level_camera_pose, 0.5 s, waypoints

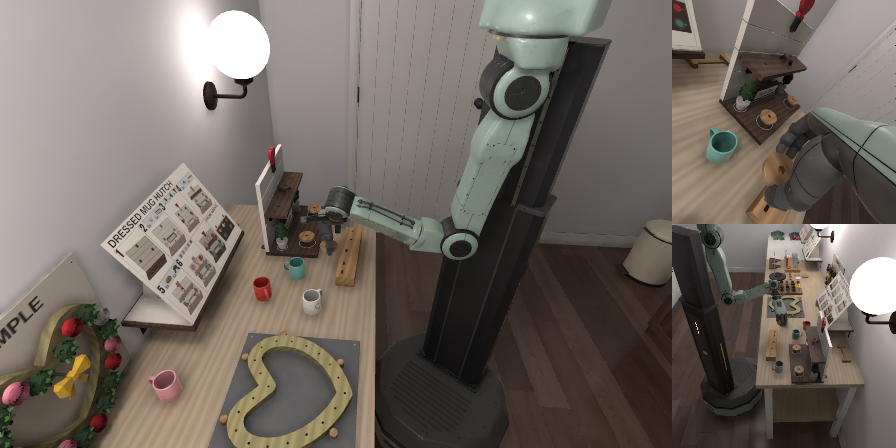R -32 741 935, -1 100 -1, -15 0 99, 53, tips 19 14 149, 31 84 150, 8 87 149, -13 50 73. Base. Camera 896, 0 58 81, 100 1 0
R492685484499600499485500599053t500500500i500500500m500500500r500500500 B500500500

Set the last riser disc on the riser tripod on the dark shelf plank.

R474665525498600501492499600039t501506500i499496500m500499500
